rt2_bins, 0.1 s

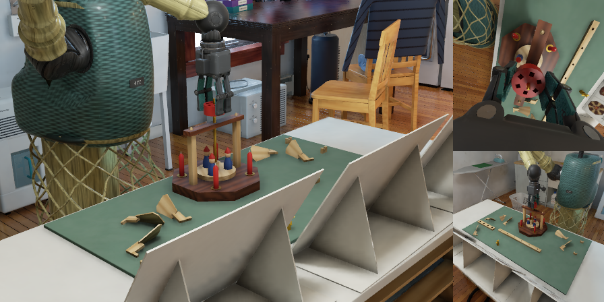R 650 -135 234, 0 0 -100, 100 -6 0, 54. Base. Camera 1743 -1377 702, -61 72 -34, 77 64 -2

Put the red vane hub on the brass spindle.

0 128 128 127 128 128 128 151 128 128 128
